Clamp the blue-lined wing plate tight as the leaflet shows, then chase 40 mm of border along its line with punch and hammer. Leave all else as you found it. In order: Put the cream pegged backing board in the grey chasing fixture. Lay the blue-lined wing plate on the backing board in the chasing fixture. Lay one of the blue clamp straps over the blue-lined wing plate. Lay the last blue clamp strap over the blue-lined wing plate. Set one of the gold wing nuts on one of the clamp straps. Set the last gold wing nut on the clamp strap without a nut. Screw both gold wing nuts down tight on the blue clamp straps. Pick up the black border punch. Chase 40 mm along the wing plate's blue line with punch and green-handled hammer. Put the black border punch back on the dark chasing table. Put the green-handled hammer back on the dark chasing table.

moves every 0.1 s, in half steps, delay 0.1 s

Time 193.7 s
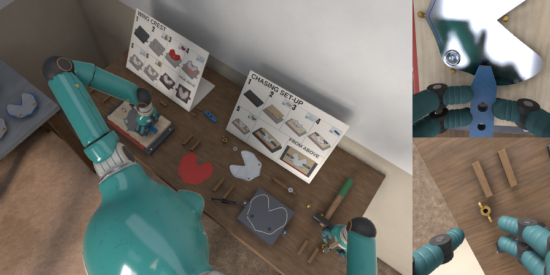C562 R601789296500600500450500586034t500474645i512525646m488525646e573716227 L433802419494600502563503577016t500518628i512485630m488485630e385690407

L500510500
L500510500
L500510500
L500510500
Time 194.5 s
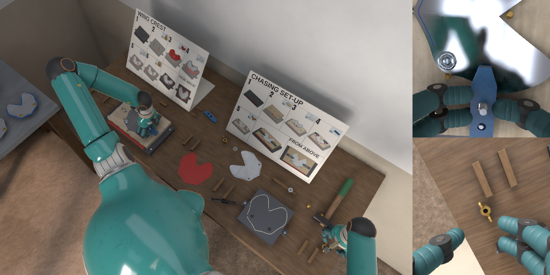C562 R601789296500600500450500586034t500474645i512525646m488525646e573716227 L433807420494600502563503577016t500518629i512485630m488485630e385694410

L500510500
L500512500
L500500500
hold
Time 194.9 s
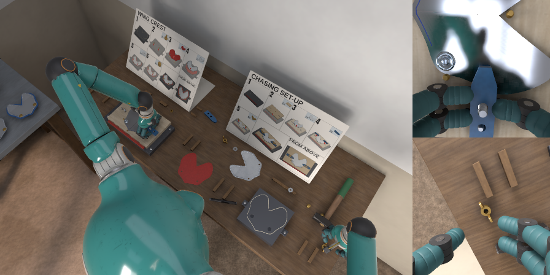C562 R601789296500600500450500586034t500474645i512525646m488525646e572716227 L433807420494600502563502577016t500518628i512485630m488486629e385695410

hold
hold
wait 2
Lt500491496i500508496m500508497
Lt500499500i500501500m500501500
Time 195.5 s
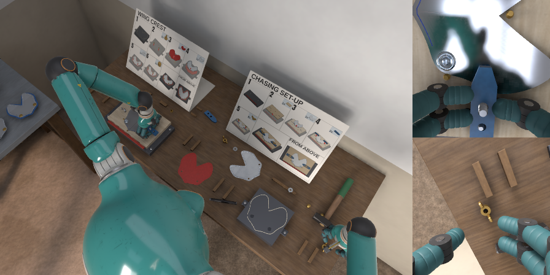C562 R601789296500600500450500586034t500474645i512525646m488525646e573716227 L433807420494600502563503577016t500518629i512486630m488486629e385695410

Lt500501500i500499500m500499500
Lt500503500i500498500m500498500
Lt500504500i500497500m500497500
Lt500507501i500492500m500493500
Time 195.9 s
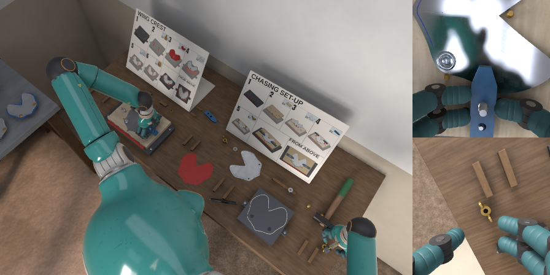C562 R601789296500600500450500586034t500474645i512525646m488525646e573716227 L433807420494600502563503577020t500521629i512483630m488483630e385695410

Lt500507501i500492500m500491500
Lt500507501i500494500m500491500
Lt500506502m500494501
Lm500499501
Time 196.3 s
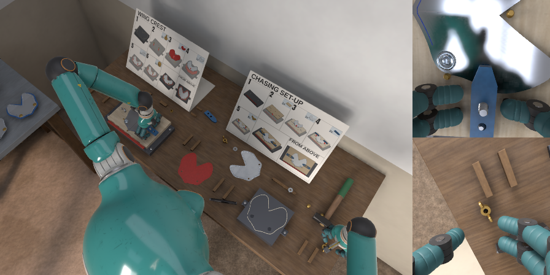C562 R601789296500600500450500586034t500474645i512525646m488525646e573716227 L433807419494600502563503577034t500527629i512476630m488475630e385695410

L500496500
L500486500
L500470500t500499500
L500450500t500496499
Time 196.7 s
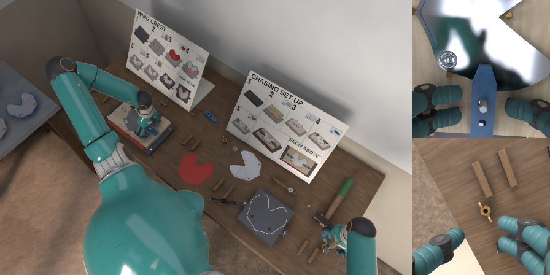C562 R601789296500600500450500586034t500474645i512525646m488525646e573716227 L433805420494600502563503577038t500530630i512475630m488475631e385694409

L516444506
L549452517499504498500
L579468527499508498500
L594482531498508499500
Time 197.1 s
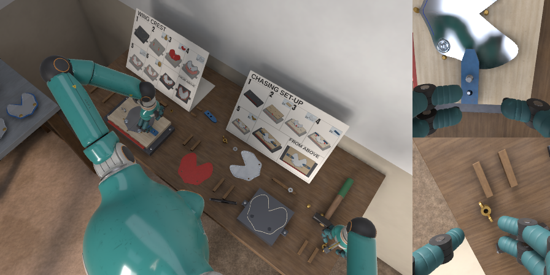C562 R601789295500600500450500586034t500474645i512525646m488525646e572716227 L440794422495600502565502576034t500526629i512475630m488475631e385689406

L599490534497508497500
L602494535499508496500
L602494535501510498500
L601494533501510498500e576602547
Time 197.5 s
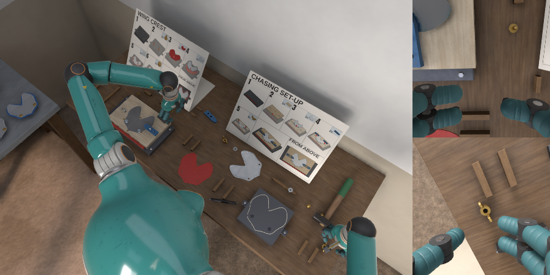C562 R601789296500600500450500586034t500474645i512525646m488525646e573716227 L462791429497600500570502571034t500526629i512475630m488475631e390712420

L601494533499508498500e585576536
L601494533499508498500
L603492533501510496500
L601494533501508496500
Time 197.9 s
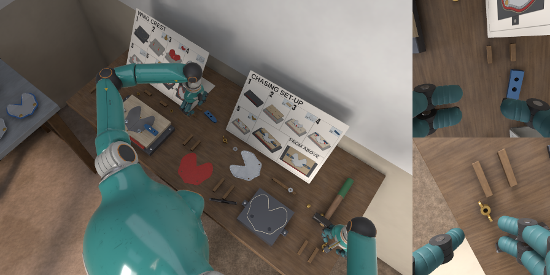C562 R601789296500600500450500586034t500474645i512525646m488525646e572716227 L485790437498600499575502566034t500526629i512475630m488475631e409731429

R500500500 L581494527501506498500
L539498514
L509500504
hold
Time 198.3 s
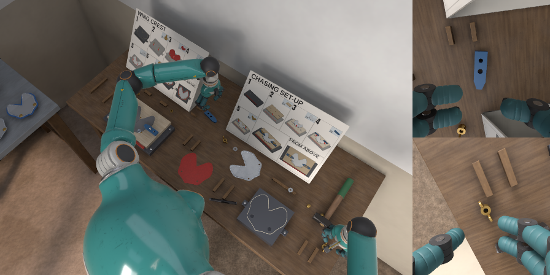C562 R601789296500600500450500586034t500474645i512525646m488525646e573716227 L499789441499600500577501563034t500526629i512475630m488475631e426737430

hold
hold
L498542501500502500500
L498582499
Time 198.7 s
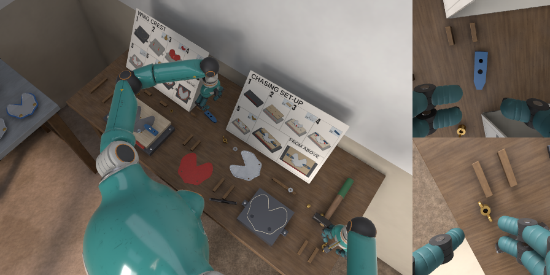C562 R601789296500600500450500586034t500474645i512525646m488525646e573716227 L499790441500600500577500563034t500526629i512475630m488475631e425737430

L497596497
L498586499499500498500
L498570499
L500550500
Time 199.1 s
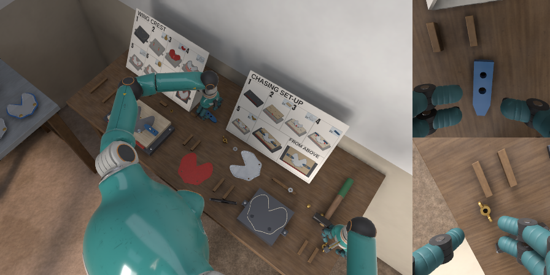C562 R601789296500600500450500586034t500474645i512525646m488525646e573716227 L498810441500600499578501563034t500526629i512475630m488475631e425745429

L500526500
hold
hold
hold
L500500500
